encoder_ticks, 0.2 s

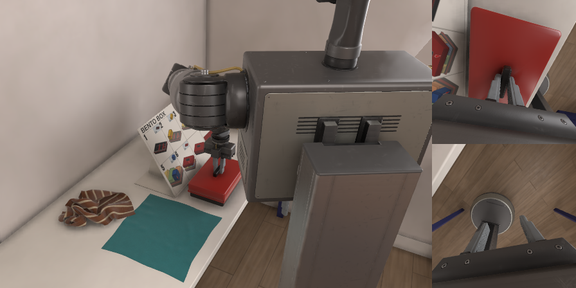R joints 69 3 -121 106 -65 -29 -16, 314 -59 91, 0 0 -100, 48 -88 0, 66. L joints 74 11 -119 61 -56 1 -66, 557 172 80, -2 1 -100, -50 -87 0, 15. Torso joints 934. Base. Camera -643 302 977, 84 -8 -54, -8 -100 2
2830,2078,675,3255,1307,1720,1866,66,2885,2169,699,2737,1408,2060,1303,15,934,0,0,2048

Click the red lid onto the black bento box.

2832,2078,676,3258,1307,1720,1868,66,2884,2168,699,2733,1410,2060,1300,1,934,0,0,2048
